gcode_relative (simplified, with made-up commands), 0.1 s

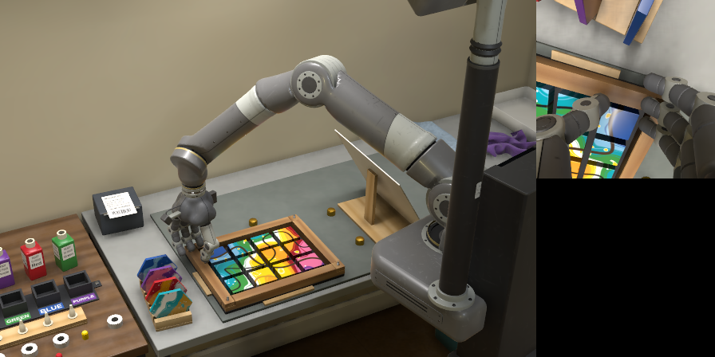R 657 271 74, 0 0 -100, 100 4 0, 37, tips 0 -32 176, 30 29 178, 0 29 178, -30 29 178. Base. Camera -825 1214 1363, 67 -53 -52, -63 -78 -1

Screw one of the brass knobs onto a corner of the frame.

G91 G1 X-0.1 Y-0.4 Z-1.3 A0.0 B0.0 C0.0 S36.8
